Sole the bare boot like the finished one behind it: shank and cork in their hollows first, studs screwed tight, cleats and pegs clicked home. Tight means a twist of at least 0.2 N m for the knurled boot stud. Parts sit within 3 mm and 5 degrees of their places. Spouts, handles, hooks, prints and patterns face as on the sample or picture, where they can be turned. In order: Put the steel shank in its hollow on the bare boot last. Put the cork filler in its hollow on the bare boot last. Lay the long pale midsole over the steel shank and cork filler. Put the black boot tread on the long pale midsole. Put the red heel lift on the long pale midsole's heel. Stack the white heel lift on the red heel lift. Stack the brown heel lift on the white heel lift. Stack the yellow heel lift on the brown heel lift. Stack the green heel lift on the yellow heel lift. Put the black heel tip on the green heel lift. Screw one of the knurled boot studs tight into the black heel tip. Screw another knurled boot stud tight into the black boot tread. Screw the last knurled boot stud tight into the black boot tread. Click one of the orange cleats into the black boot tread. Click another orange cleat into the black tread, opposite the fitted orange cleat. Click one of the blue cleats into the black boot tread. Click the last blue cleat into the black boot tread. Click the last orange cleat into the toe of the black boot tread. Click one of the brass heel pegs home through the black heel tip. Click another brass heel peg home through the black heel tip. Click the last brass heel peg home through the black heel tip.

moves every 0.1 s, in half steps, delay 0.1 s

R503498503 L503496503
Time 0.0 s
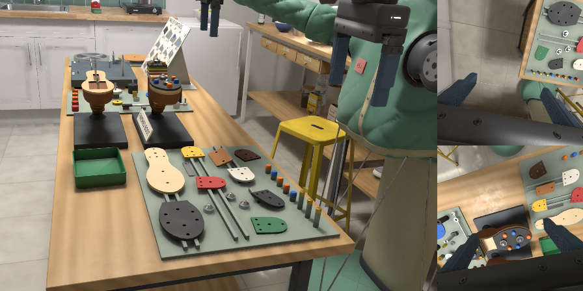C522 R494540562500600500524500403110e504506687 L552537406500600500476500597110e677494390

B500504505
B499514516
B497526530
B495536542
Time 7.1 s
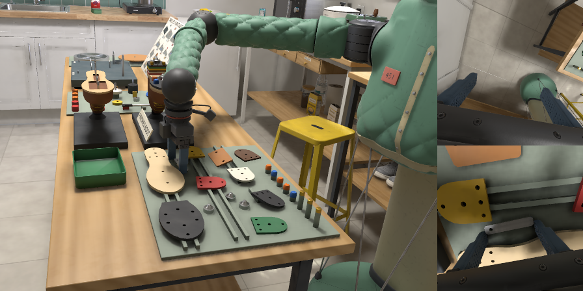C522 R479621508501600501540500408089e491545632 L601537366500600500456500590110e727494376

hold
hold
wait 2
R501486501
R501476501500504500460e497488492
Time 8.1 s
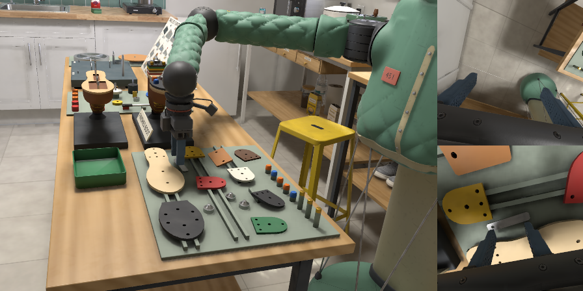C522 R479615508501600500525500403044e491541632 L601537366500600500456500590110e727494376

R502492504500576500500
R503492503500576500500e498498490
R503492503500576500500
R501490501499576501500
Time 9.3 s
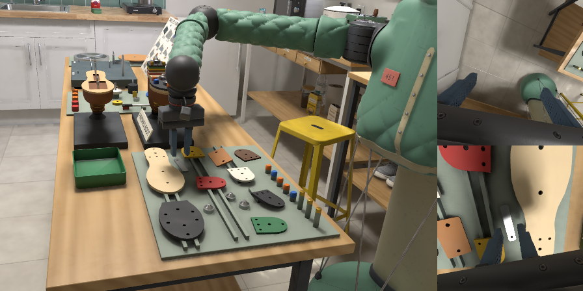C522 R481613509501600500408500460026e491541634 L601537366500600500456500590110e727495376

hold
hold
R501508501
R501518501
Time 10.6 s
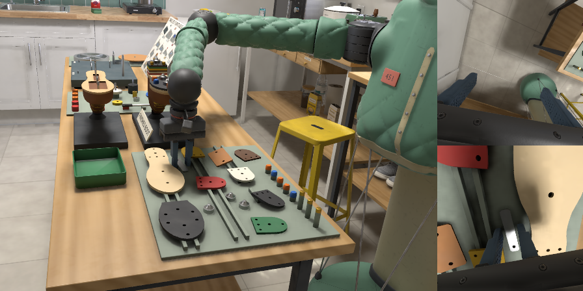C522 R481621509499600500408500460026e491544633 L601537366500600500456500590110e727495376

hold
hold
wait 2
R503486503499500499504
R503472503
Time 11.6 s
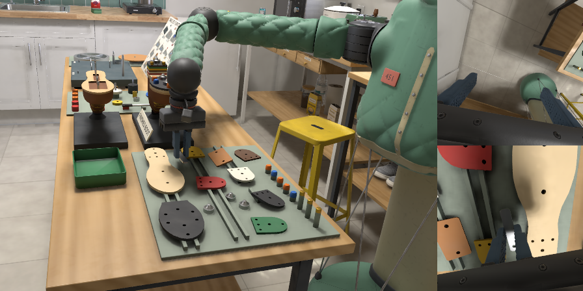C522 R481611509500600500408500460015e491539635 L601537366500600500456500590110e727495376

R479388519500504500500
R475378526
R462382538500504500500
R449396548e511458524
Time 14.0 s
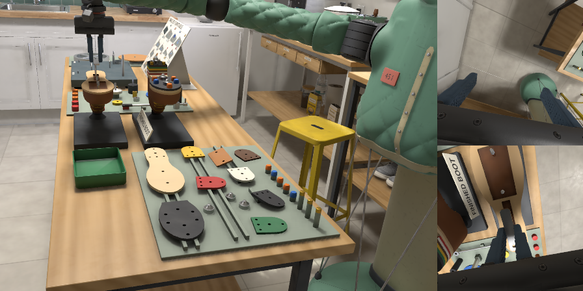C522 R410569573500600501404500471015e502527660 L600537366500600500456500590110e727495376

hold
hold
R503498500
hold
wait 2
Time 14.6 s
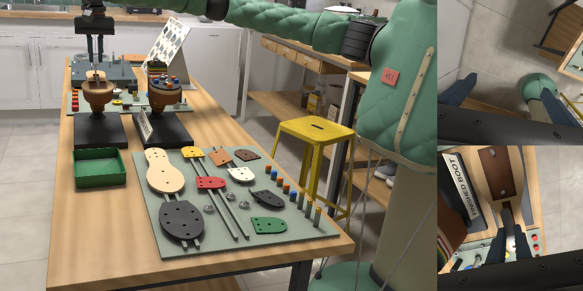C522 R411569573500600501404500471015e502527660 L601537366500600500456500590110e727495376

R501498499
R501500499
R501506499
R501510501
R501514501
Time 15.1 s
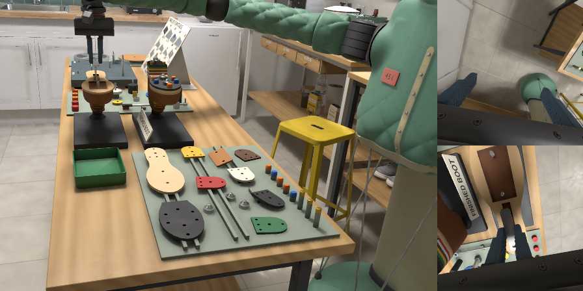C522 R410570572500600501404500471015e502527660 L601537366500600500456500590110e727495376

R502516504
R503522503
R503526503
R501528501
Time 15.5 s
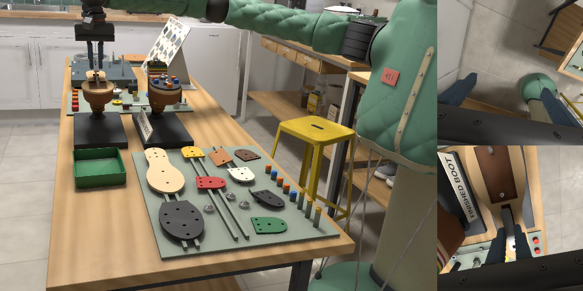C522 R411574573500600501404500471015e502529660 L601537366500600500456500590110e727495376

R500526503
R500520503
R501514501499500501510
hold
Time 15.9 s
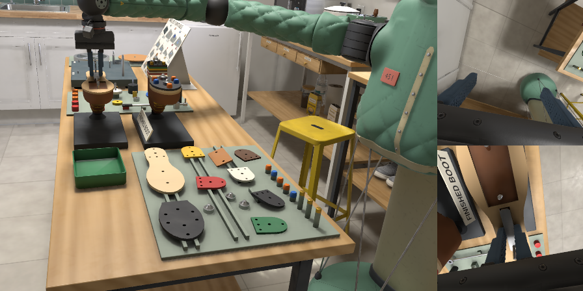C522 R410580572500600500404500471015e502531661 L600537366500600500456500590110e727495376

R503500503
hold
hold
hold
R501484501
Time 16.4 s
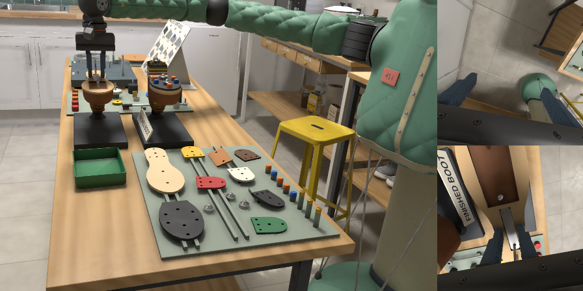C522 R411580573499600500404499471025e502532661 L601537366500600500456500590110e727495376

R501470501500500500540
R501448501500500500540
R504434501501502499540e495474482
R515418495503514500540e494462478
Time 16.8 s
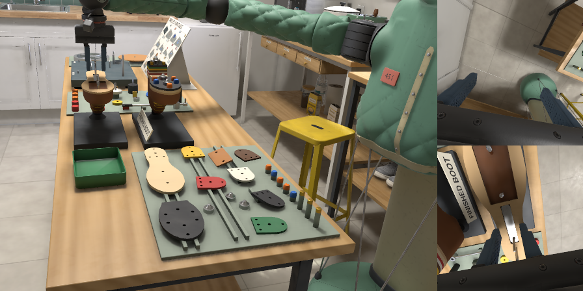C522 R411571573500600500404500472054e502528661 L600537366500600500456500590110e727495376

R532416486506526503540
R565438465507536501531
R597470449508542500500
R614496442510542498500
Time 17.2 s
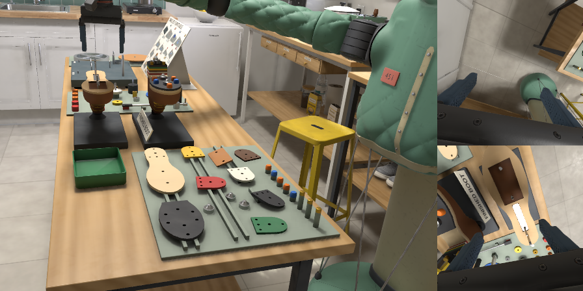C522 R420559567499600504400500491096e502523660 L601537366500600500456500590110e727495376

R618504441508542497500
R618510438508542497500e491496480
R617512440507542496500e488492472
R618512438508542494500e486492468
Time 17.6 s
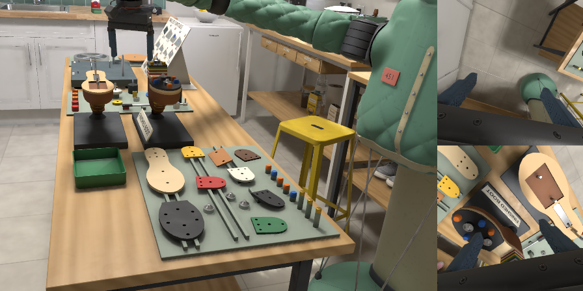C522 R444561554503599511402500522096e502521660 L601537366500600500456500590110e727495376

R617514442508542494500e486496468
R617514440507542496500e485492461
R616514441507542496500
R614520442508542494500
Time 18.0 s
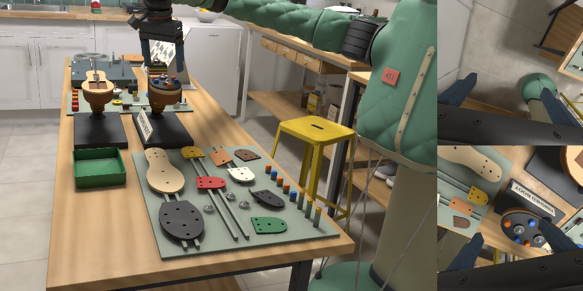C522 R471564540510598515416500554096e500518653 L601537365500600500456500590110e727495376

R607536444507544493500
R589568455505544491500
R571598465503542491500e483534471
R559616473503542491500
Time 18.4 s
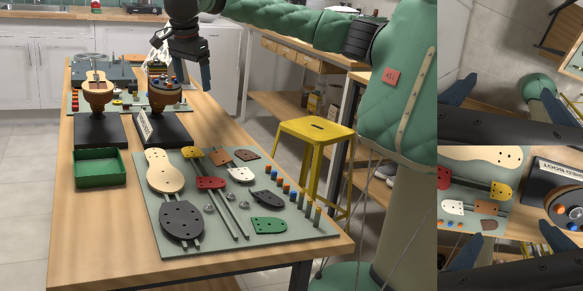C522 R490577529519597515436501577096e497522647 L601537365500600500456500590110e726495376

R556616473504542490500
R553610473503540491500
R552600474503536494500
R540580480501526496500e489536476
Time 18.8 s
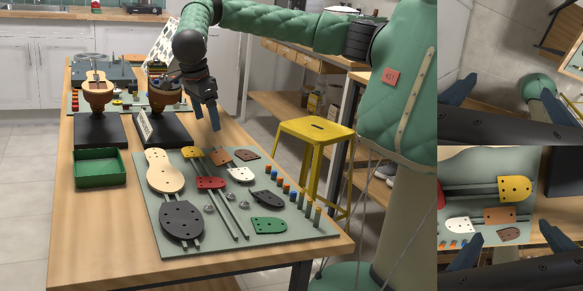C522 R499598524528595511457502590096e495530643 L600537366500600500456500590110e726495376

R533566485501518496500
R520540491500510497500
R514526497
R506510500
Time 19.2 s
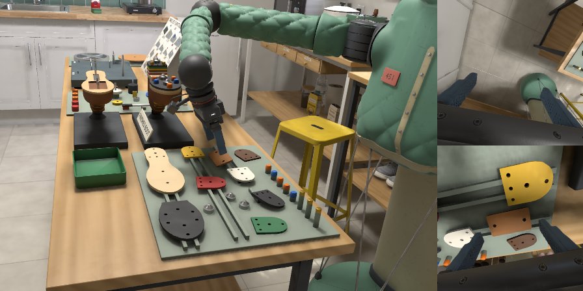C522 R505611520531594509469501595096e493536640 L601537366500600500456500590110e727495376

hold
hold
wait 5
R503506506
R506516505501500499500
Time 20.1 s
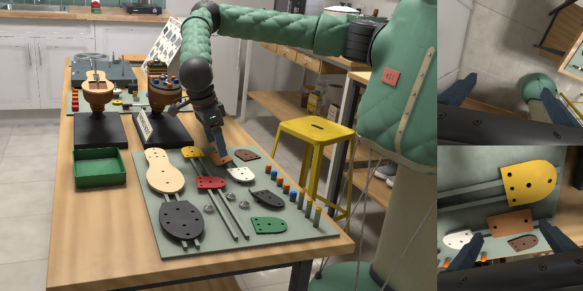C522 R506612521531595509469502595096e493537640 L601537366500600500456500590110e727495376

R509524505
R510524504501500499500
R509520505
R507514504
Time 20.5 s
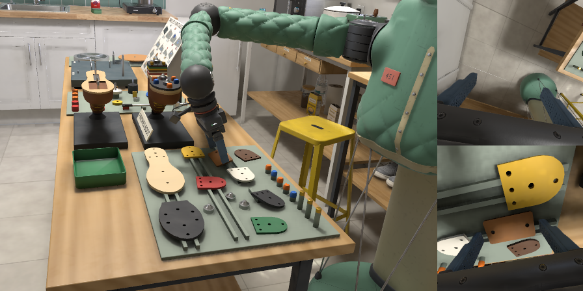C522 R507617521533594510469501595096e493540640 L601537366500600500456500590110e726495376

R503508503
hold
hold
R501496501500500500482
hold
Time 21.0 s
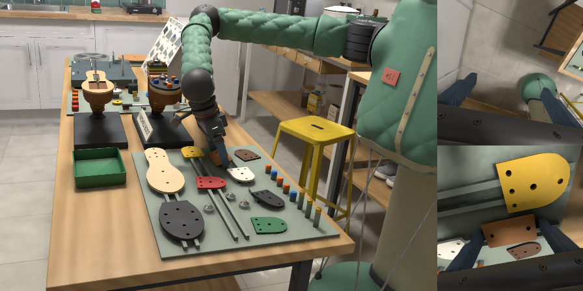C522 R508619521533594510469501595096e493540640 L601537366500600500456500590110e727495376

hold
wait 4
R500498503500500500504
hold
hold
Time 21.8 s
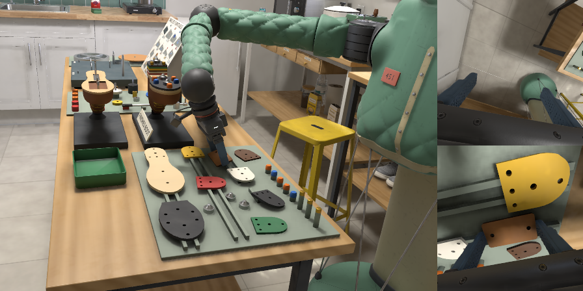C522 R508618521533594510469500595085e493540639 L601537366500600500456500590110e727495376

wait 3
R503486503
R503472503
R500458503
R494446503499500501500e500476497
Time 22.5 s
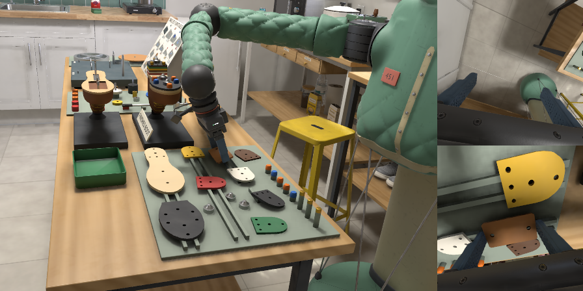C522 R508615521533594510469501595085e493539640 L601537366500600500456500590110e727495376

R485430508499500504500e503466506
R473414511497502506500e506460508
R465402514499502507500e507462512
R457386514497500509500e509452514
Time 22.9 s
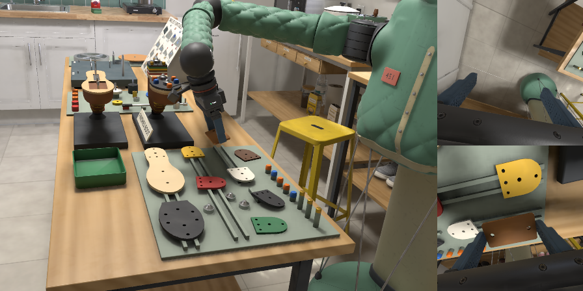C522 R504600522530595509469501595085e494532642 L601537366500600500456500590110e727495376

R452386519496500510500e510454512
R443388520498500511500e510458512
R429400526498500511500e510466512
R415416530498500511500e510468512
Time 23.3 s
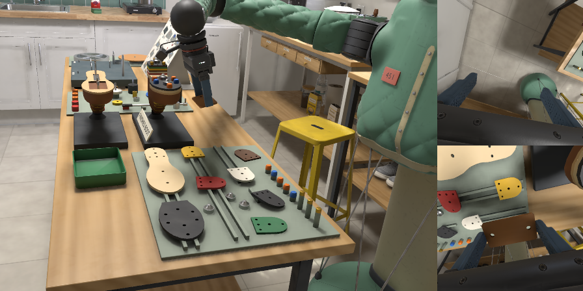C522 R491575527522597507469500595085e498521648 L601537366500600500456500590110e727495376

R399436534498502511500
R391460538498502511500
R385482541498500511500
R381492542498500511500
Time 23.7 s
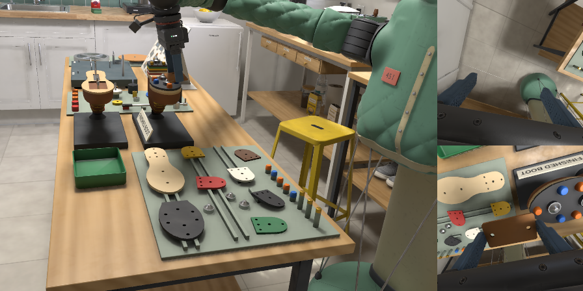C522 R468565534514599504470500595085e500518652 L601537366500600500456500590110e726495376

R378498542498500511500
R381500542496500513500e497504494
R381500542496500513500
R381502542498500511500
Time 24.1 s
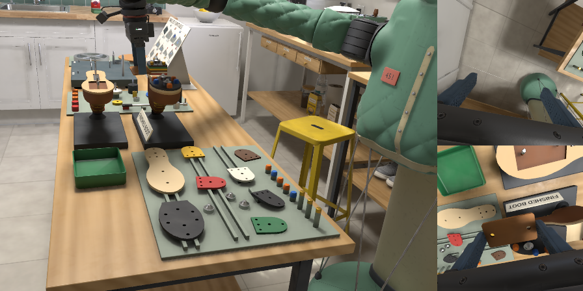C522 R443565542507600502470500595085e500519653 L601537366500600500456500590110e727495376

R391516538498502511500
R403530533498502511500
R426534526
R441532522499500504500
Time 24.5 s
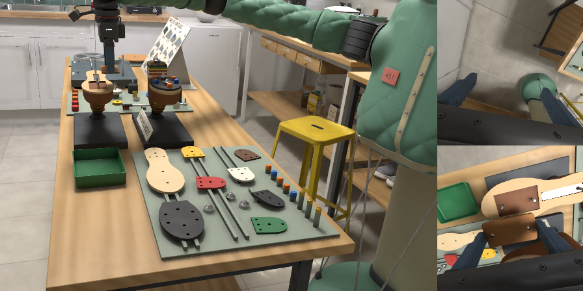C522 R423570549501600501471500596085e498522651 L600537366500600500456500590110e727495376

R462524514
R478514509500500503500
R492506506
hold
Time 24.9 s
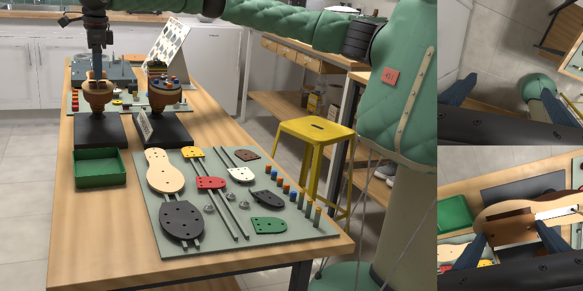C522 R417573551500600501471499596085e498524649 L601537366500600500456500590110e727495376

R501498501
hold
hold
hold
R503504503
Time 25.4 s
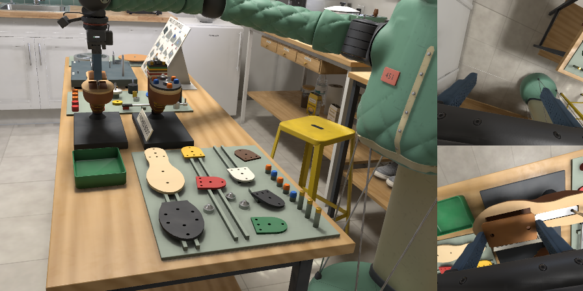C522 R417573551500600501471499596085e497524649 L601537366500600500456500590110e727495376

R503510503
R502512504
R500512503
R500518503e494506486
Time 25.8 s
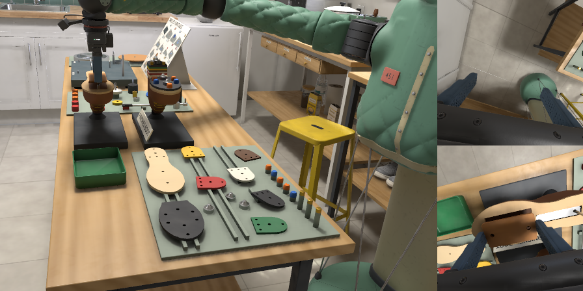C522 R417575551500600501471499596085e497524649 L601537366500600500456500590110e727495376

R503522503e494506486
R503516503
R500510503497500500510
R500504503
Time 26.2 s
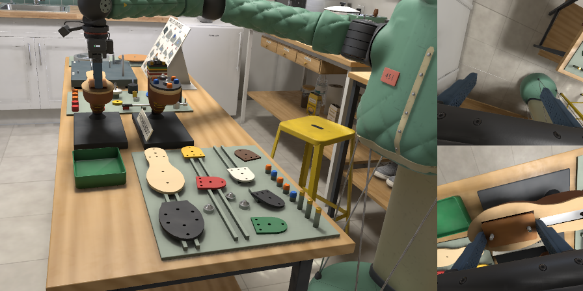C522 R417580551500600501471499596085e497525650 L601537366500600500456500590110e727495376

hold
hold
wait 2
R503484503
R503468503500498500469
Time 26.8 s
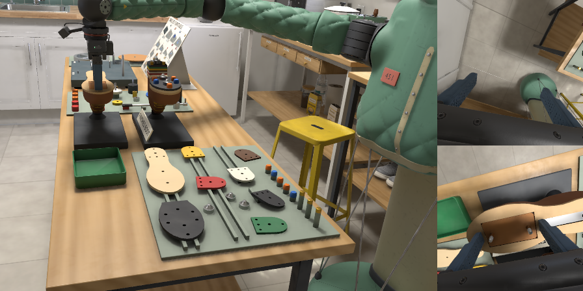C522 R417580551500600500471500596095e498525650 L601537366500600500456500590110e727495376

R506444500500488500500
R514430491500476500500
R540436466500460500500
R566458441500446500500
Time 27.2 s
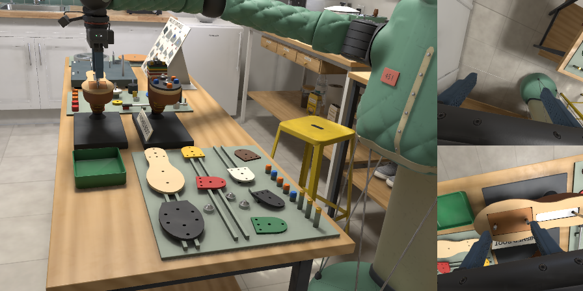C522 R418571550500600500463500593064e498522649 L601537366500600500456500590110e727495376

R585482424500438500500e490490469
R594498418500436500500e487494464
R596522418500434500500e484504458
R592542422500432500500
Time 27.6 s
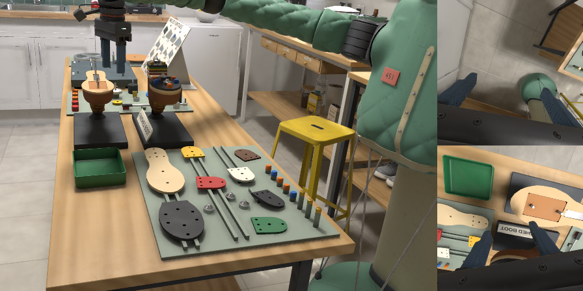C522 R437566533499600500424499565064e496520644 L601537365500600500456500590110e727495376

R580568432500432500500
R569586441499434499500
R559598449500436497500
R556602451500438497500e483544457
